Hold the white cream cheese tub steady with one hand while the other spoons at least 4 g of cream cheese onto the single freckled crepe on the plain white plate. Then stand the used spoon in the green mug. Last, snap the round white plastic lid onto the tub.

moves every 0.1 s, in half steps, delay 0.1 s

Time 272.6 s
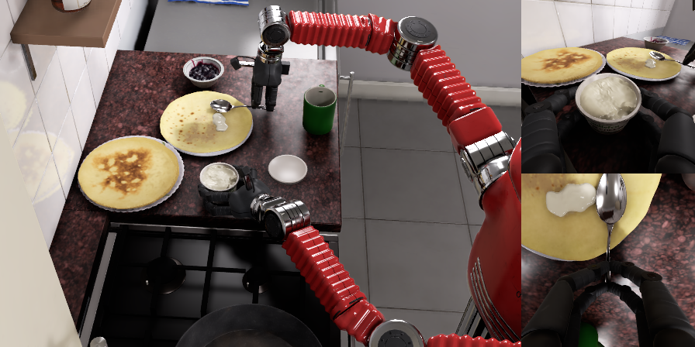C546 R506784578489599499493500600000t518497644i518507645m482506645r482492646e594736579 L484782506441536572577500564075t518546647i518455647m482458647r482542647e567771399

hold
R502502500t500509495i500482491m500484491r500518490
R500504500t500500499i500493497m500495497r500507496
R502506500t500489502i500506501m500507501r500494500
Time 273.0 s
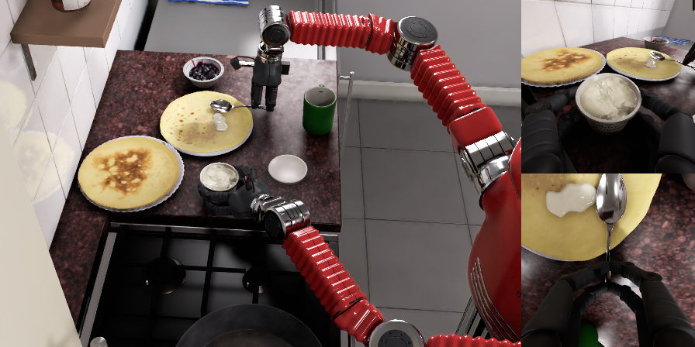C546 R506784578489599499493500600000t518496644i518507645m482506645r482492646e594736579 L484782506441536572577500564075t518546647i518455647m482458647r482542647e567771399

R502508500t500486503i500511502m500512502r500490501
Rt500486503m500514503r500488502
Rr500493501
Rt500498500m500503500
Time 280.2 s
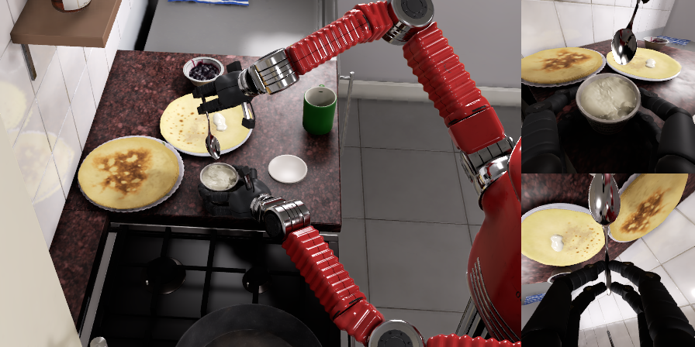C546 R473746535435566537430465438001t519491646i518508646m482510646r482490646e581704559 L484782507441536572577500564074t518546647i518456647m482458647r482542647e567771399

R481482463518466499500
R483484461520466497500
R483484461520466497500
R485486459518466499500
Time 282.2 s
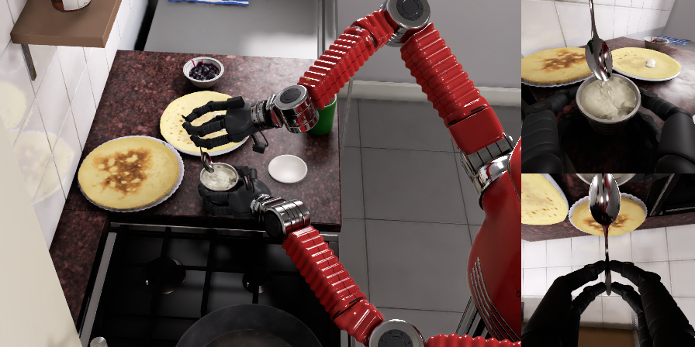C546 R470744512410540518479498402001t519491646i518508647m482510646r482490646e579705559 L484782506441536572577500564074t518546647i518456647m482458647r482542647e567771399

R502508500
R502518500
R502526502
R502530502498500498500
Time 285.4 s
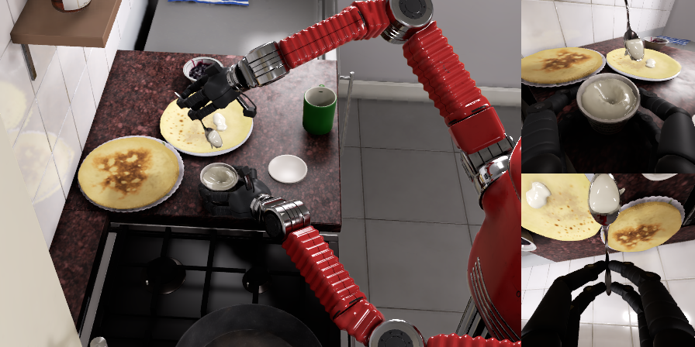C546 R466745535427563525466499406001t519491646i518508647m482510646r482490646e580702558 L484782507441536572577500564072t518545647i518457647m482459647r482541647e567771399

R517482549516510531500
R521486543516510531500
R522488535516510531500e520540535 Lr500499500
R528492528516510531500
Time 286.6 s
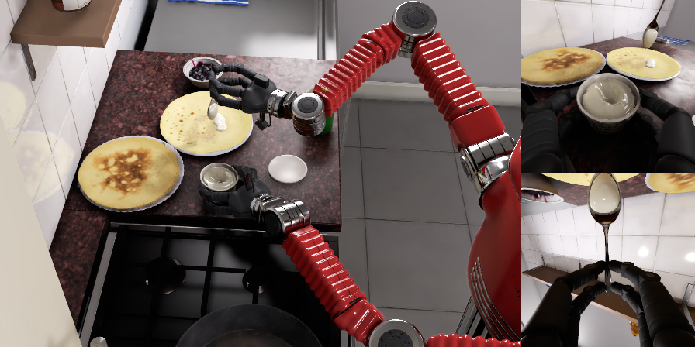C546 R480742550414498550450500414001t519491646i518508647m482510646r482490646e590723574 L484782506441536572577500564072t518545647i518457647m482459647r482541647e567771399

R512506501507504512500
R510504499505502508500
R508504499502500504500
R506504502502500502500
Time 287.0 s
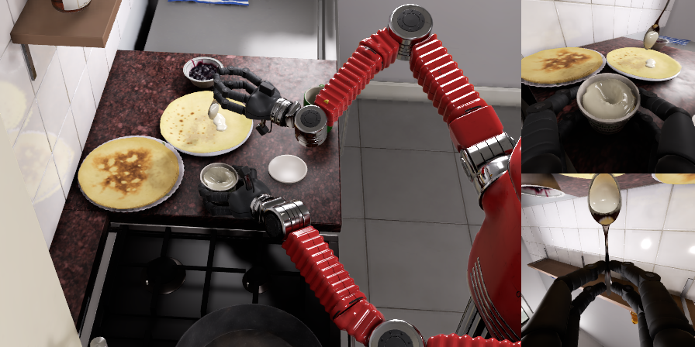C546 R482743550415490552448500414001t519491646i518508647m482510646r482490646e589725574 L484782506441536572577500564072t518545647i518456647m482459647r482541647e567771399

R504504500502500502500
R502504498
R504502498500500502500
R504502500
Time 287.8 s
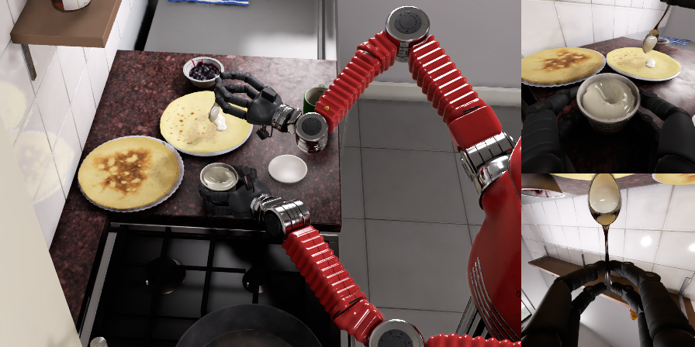C546 R483746550415486551448500414001t519491646i518508647m482510646r482490646e588726574 L484782507441536572577500564072t518545647i518456647m482459647r482541647e567771399

R504504500
R504504500502500502500
R504502500
R504500500500500502500
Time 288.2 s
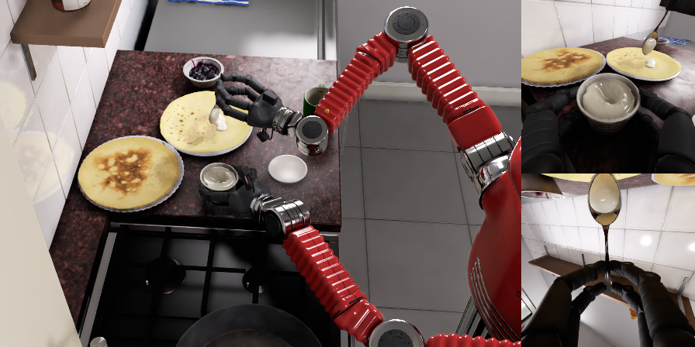C546 R484747550415485551448500414001t519491646i518508647m482510646r482490646e588726574 L484782507441536572577500564072t518545647i518456647m482459647r482541647e567771399

hold
hold
hold
hold
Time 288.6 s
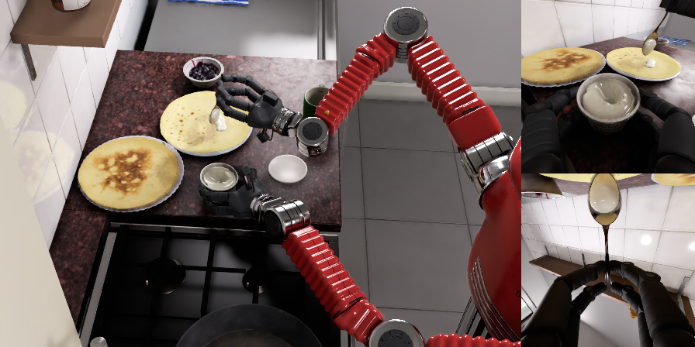C546 R484748550415485551448500414001t519491646i518508647m482510646r482490646e588727574 L484782506441536572577500564072t518545647i518456647m482459647r482541647e567771399

hold
hold
hold
hold
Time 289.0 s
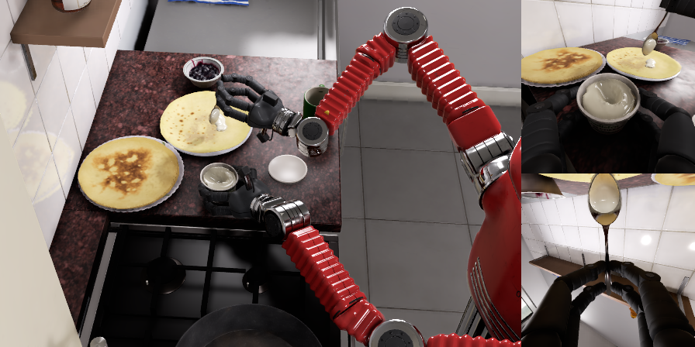C546 R484748550415485551448500414001t519491646i518508647m482510646r482490646e588727574 L484782506441536572577500564072t518545647i518456647m482459647r482541647e567771399

hold
hold
R500498500500500498500
R496500500
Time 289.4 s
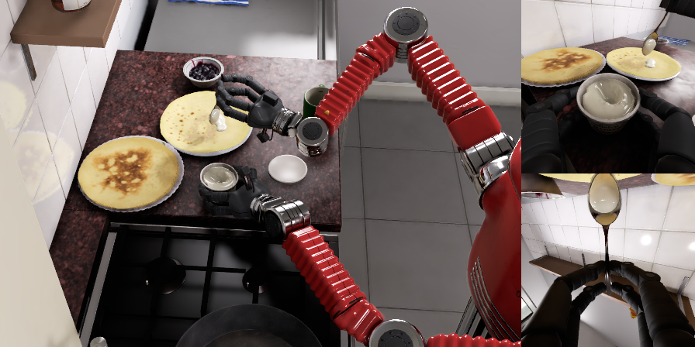C546 R484748550415485551448500414001t519491646i518508647m482510646r482490646e588727574 L484782506441536572577500564072t518545647i518456647m482459647r482541647e567771399

R492504501496496494500
R488508501493494490500
R484510503493494488500
R482510501493494488500
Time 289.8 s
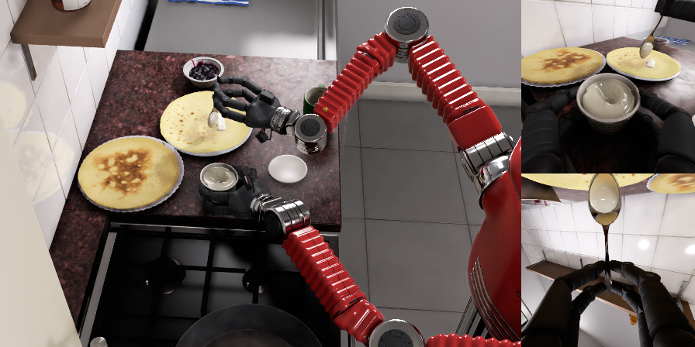C546 R481750550414491549450500413001t519491646i518508647m482510646r482490646e588727574 L484782507441536572577500564072t518544647i518456647m482459647r482541647e567771399

R480510501493494486500
R482510501493494488500
R482510501493494488500
R484510501493494488500
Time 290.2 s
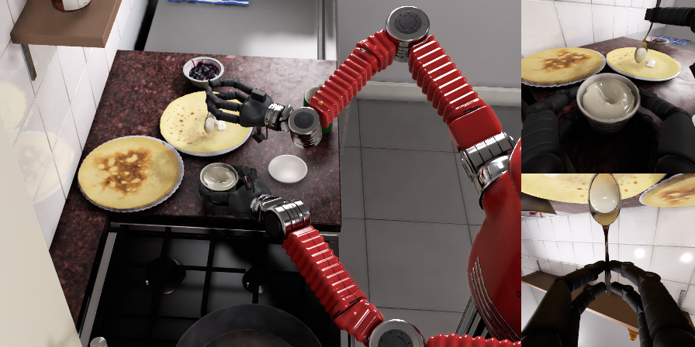C546 R477753550411501546454500411001t519491646i518508647m482510646r482490646e588726574 L484782506441536572577500564072t518545647i518456647m482459647r482541647e567771399

R490506501495496492500
R494504500498496496500
hold
hold
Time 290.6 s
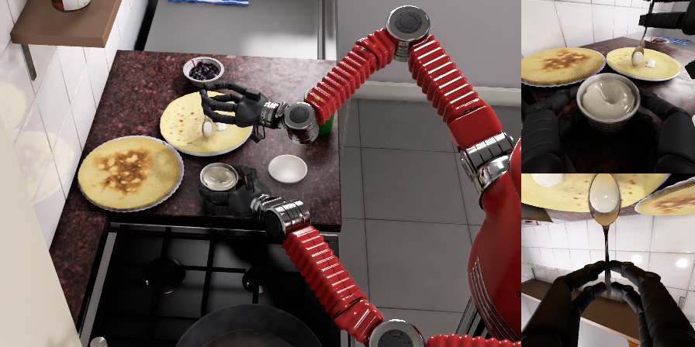C546 R474755550410506543457499410001t519491646i518508647m482510646r482490646e588726574 L484782506441536572577500564072t518545647i518456647m482459647r482541647e567771399

hold
hold
hold
hold
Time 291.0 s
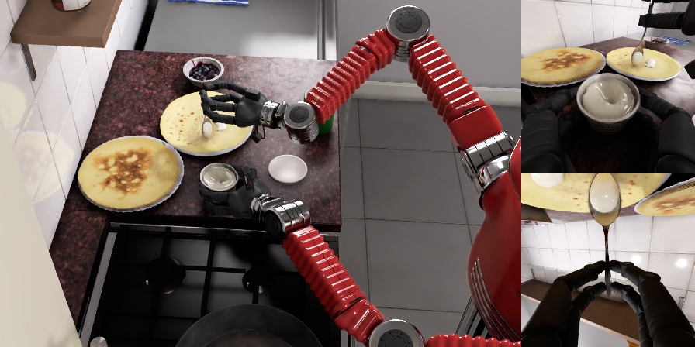C546 R474755550410507543457499410001t519491646i518508647m482510646r482490646e588726574 L484782506441536572577500564072t518545647i518456647m482459647r482541647e567771399

Rt500517491i500478489
hold
hold
hold
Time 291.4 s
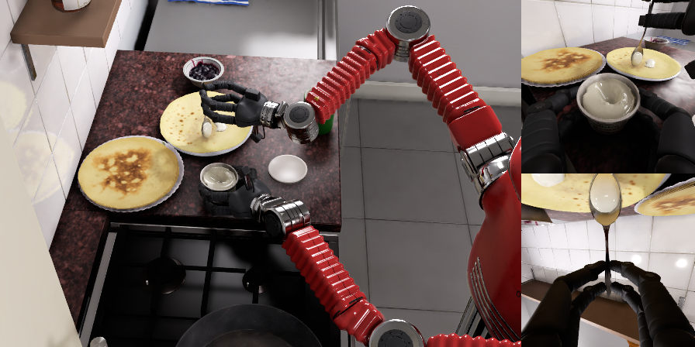C546 R474755550410507543457499410001t519491646i518508647m482510646r482490646e588726574 L484782506441536572577500564072t518545647i518456647m482459647r482541647e567771399

R500496500498502498500
R496496502496504494500
R490496507493508488500
R487498511491510485500
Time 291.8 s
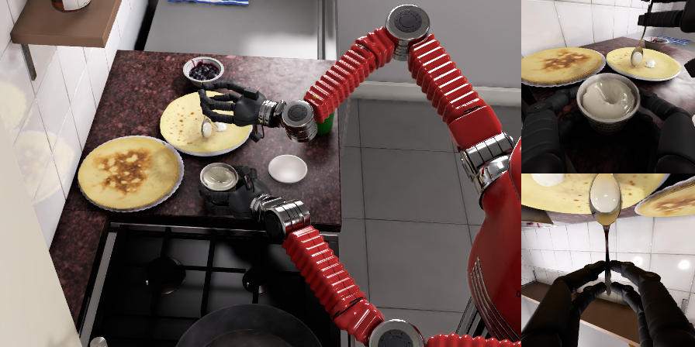C546 R474755551411510545455499411001t519491646i518508647m482510646r482490646e588725573 L484782506441536572577500564072t518545647i518456647m482459647r482541647e567771399

R483496515487514483500
R481496519483516481500
R482500523479516481500
R482502529477518480500
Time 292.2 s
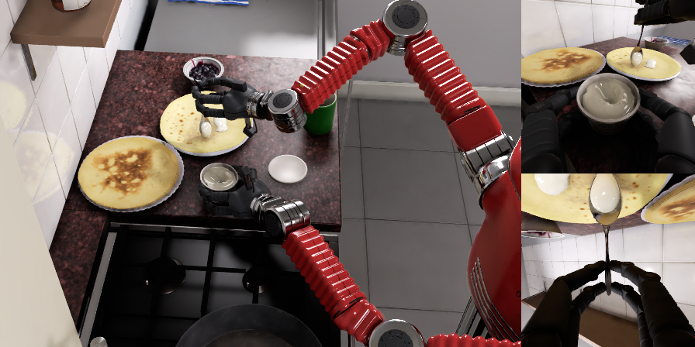C546 R470756554418526551446496416001t519491646i518508647m482510646r482490646e584718569 L484782506441536572577500564072t518545647i518456647m482459647r482541647e567771399

R484502533475518480500
R484504531475518480500
R486508533473518480500
R488510531473518480500
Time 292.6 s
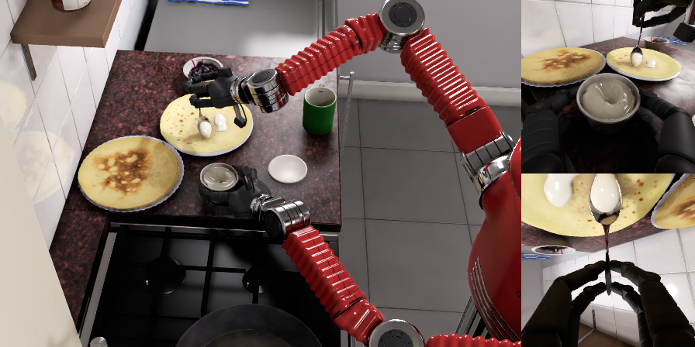C546 R466758561430547555434490425001t519491646i518509647m482510646r482490646e580713565 L484782507441536572577500564072t518545647i518456647m482459647r482541647e567771399

R490510531475518480500
R490512531475520480500
R492514531475520480500
R494518532473518480500
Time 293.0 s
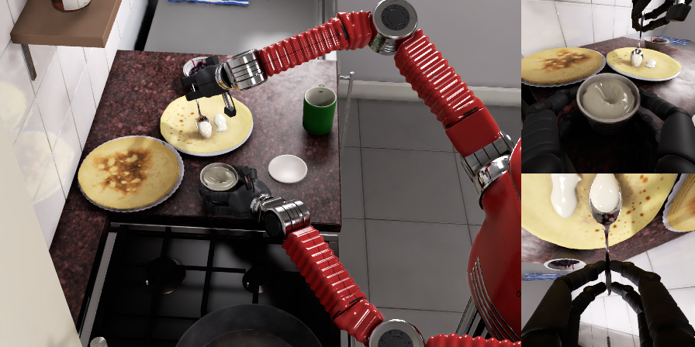C546 R464762568446566552423487437001t519491646i518509647m482510646r482490646e575711560 L484782506441536572577500564072t518545647i518456647m482459647r482541647e567771399

R496518530473518482500
R498520530475518482500
R500520528475518480500i500477488
R500522526475518480500
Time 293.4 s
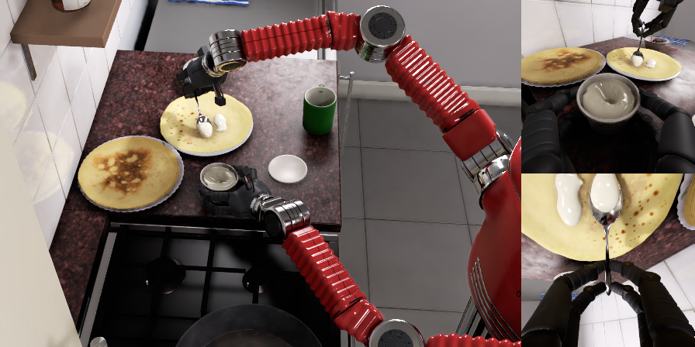C546 R464767574463582544414488451001t519491646i518509647m482510646r482490646e568713555 L484782506441536572577500564072t518545647i518456647m482459647r482541647e567771399

R501518522479516485500
R499514522483512489500
R497506520490506495500
R497502518
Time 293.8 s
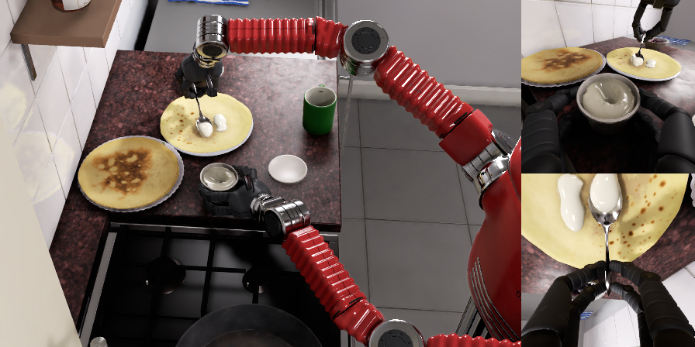C546 R464771578476591534408490461001t519491646i518509647m482510646r482490646e560718549 L484782506441536572577500564072t518545647i518456647m482459647r482541647e567771399

R497498518
R495498518500500500500
R495498518
R495498516498500498500
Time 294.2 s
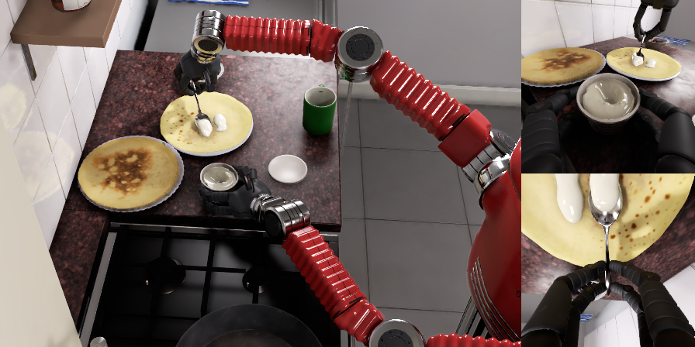C546 R462772582477591533408490462001t519491646i518508647m482510646r482490646e557721547 L484782506441536572577500564072t518545647i518456647m482459647r482541647e567771399

R495496518
R495498518
R495498518
R495494516
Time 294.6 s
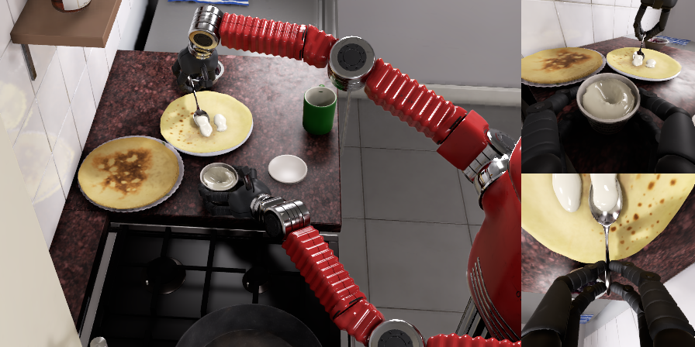C546 R461772585477592532408491462001t519491646i518509647m482510646r482490646e554724544 L484782507441536572577500564072t518545647i518456647m482459647r482541647e567771399

R499486510504500502500
R500474502510500503500
R504462498515500507500
R504460494515500507500
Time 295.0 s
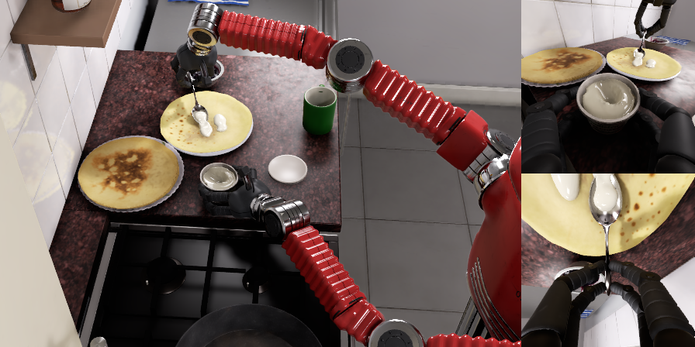C546 R460769587476590536408491461001t519491646i518509647m482510646r482490646e553725542 L484782507441536572577500564072t518544647i518456647m482459647r482541647e567771399

R504468494510500505500
R504478496506500504500
R504488498504500502500
hold
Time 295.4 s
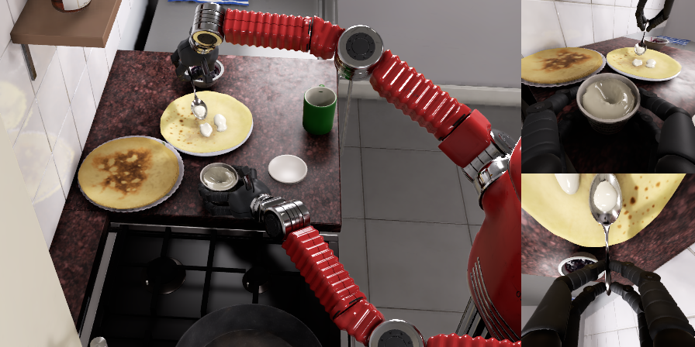C546 R461764586473586543409491461001t519491646i518509647m482510646r482490646e557719545 L484782507441536572577500564072t518545647i518456647m482459647r482541647e567771399

hold
hold
hold
hold
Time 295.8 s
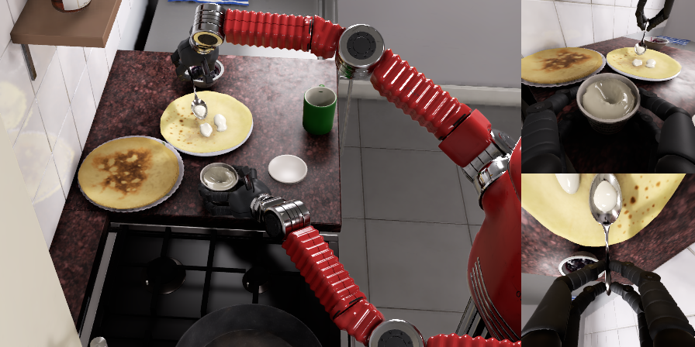C546 R461763586473586543409491461001t519491646i518509647m482510646r482490646e558718546 L484782507441536572577500564072t518545647i518456647m482459647r482541647e567771399

hold
hold
hold
hold
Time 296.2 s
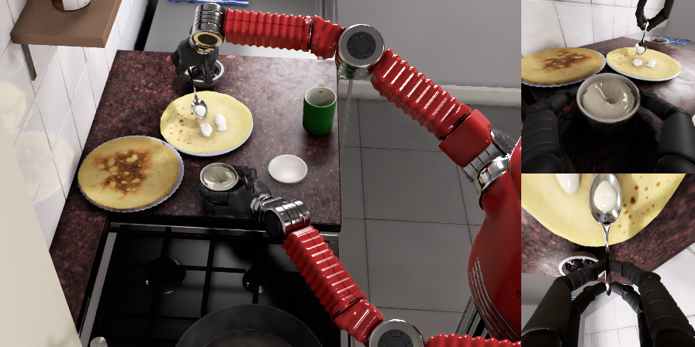C546 R461763586473586543409491461001t519491646i518509647m482510646r482490646e558718546 L484782507441536572577500564072t518545647i518456647m482459647r482541647e567771399

hold
R501490490502496500500
R502482474504490502500
R501470450506480506500
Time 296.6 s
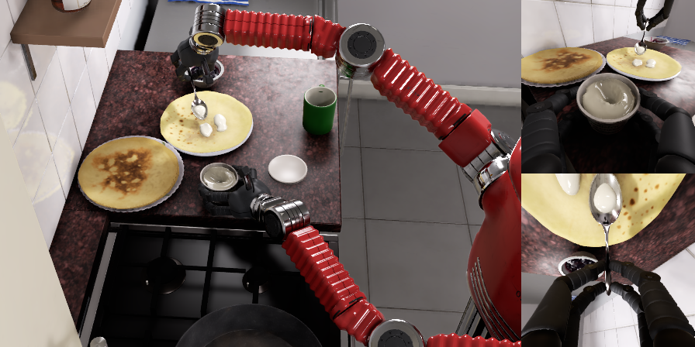C546 R461763585472586543409491459001t519491646i518509647m482510646r482490646e558718546 L483782507441536572577500564072t518545647i518456647m482459647r482541647e567771399

R501462430511472509500
R504456416513468511500
R506454407513464511500
R508456407511464509500
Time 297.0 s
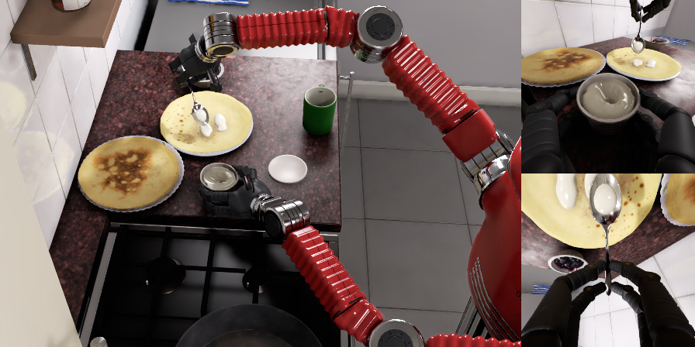C546 R460755569458580543420490440001t519491646i518509647m482510646r482490646e566710551 L484782506441536572577500564072t518545647i518456647m482459647r482541647e567771399

R508462407511466509500
R510468407511466511500
R512474407509464513500
R514480409507464514500
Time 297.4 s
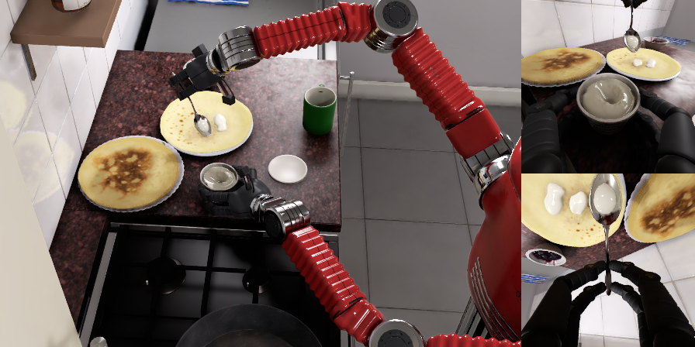C546 R461748549441572537439491421001t519491646i518509647m482510646r482490646e573705554 L484782506441536572577500564072t518545647i518456647m482459647r482541647e567771399

R516486409507466514500
R516488407507466514500
R518488409505464516500
R520494414505466514500t499516492i501476487
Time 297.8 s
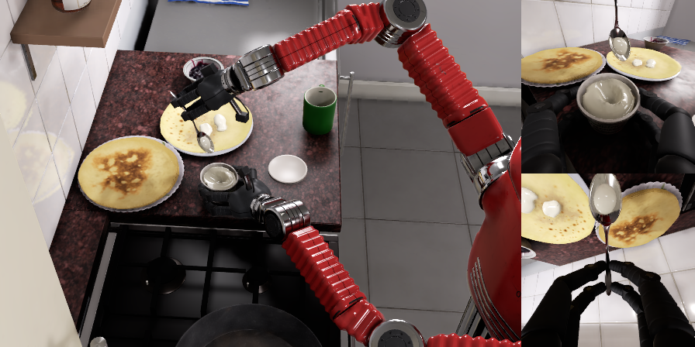C546 R463745530427564524461490408001t519491646i518509647m482510646r482490646e577704556 L484782506441536572577500564072t518545647i518456647m482459647r482541647e567771399

R521500424505470512500
R518510447503480510500
R516522469503488508500
R515532487
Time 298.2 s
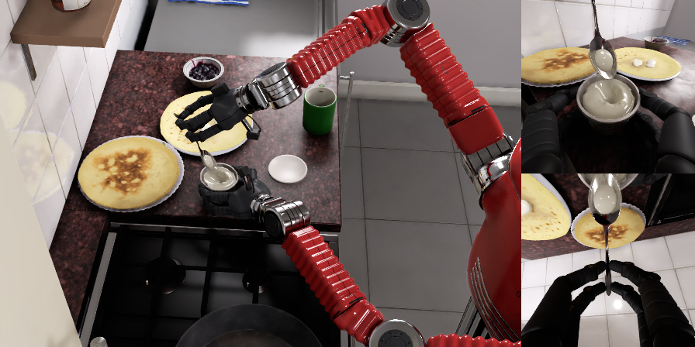C546 R466746515418557512480491403001t518491646i518508647m482510646r482490646e579704558 L484782506441536572577500564072t518545647i518456647m482459647r482541647e567771399

R514538495500498502500
R512538497500500502500
R512536497
R516528495500500496500
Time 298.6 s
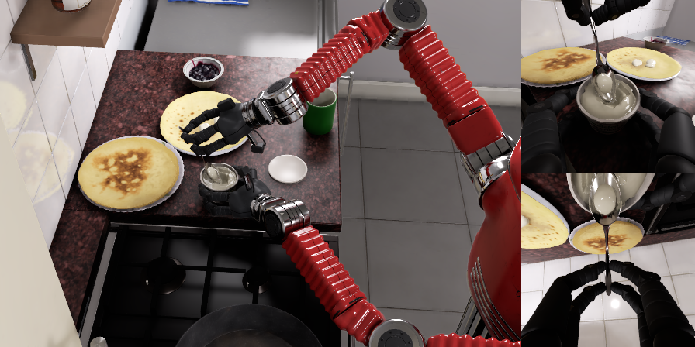C546 R468755514417555511481491402001t518491646i518508647m482510646r482490646e579708560 L484782507441536572577500564072t518545647i518456647m482459647r482541647e567771399

R516518497497500492500
R510504499497500492500
R500496502
R492488503
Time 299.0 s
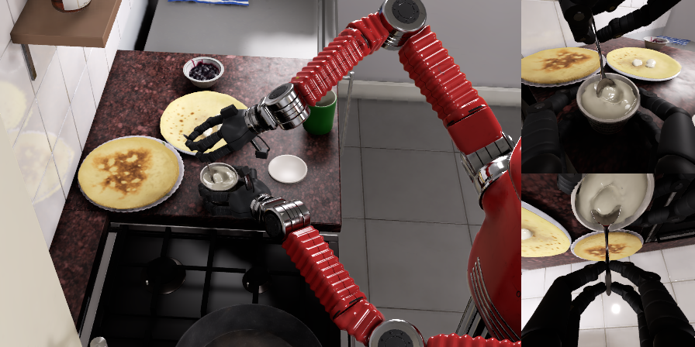C546 R471758513420559510481491402001t518491646i518508647m482510646r482490646e579708561 L484782506441536572577500564072t518545647i518456647m482459647r482541647e567771399

R488486505
R486484505500500502500
R484484505500500504500
R486480505
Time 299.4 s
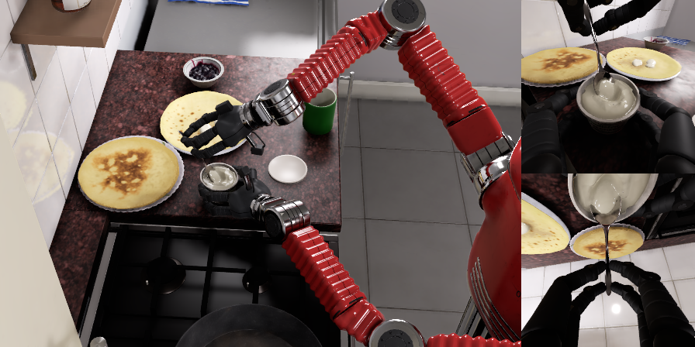C546 R468756514419558510481491402001t518491646i518508647m482510646r482490646e578707560 L484782506441536572577500564072t518545647i518456647m482459647r482541647e567771399

R488478505
R490478505500500500500
R492484503500500498500
hold
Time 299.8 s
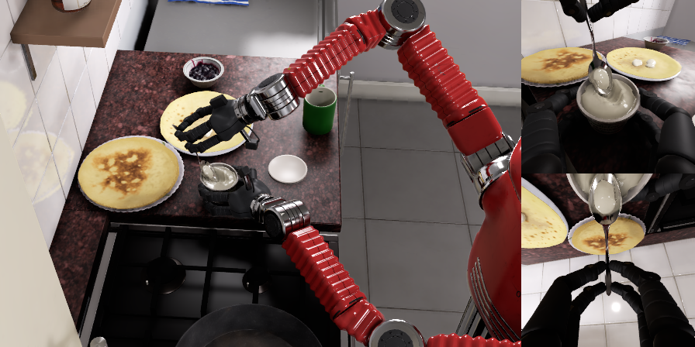C546 R465753515419558511481491402001t518491646i518508647m482510646r482490646e577706558 L483782506441536572577500564072t518544647i518456647m482459647r482541647e567771399

R502494500
hold
hold
hold
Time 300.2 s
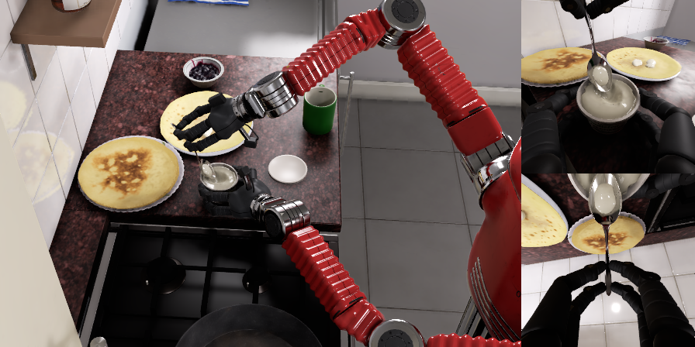C546 R465752515419558510481491402001t518491646i518508647m482510646r482490646e577706558 L484782506441536572577500564072t518544647i518456647m482459647r482541647e567771399

hold
hold
hold
hold
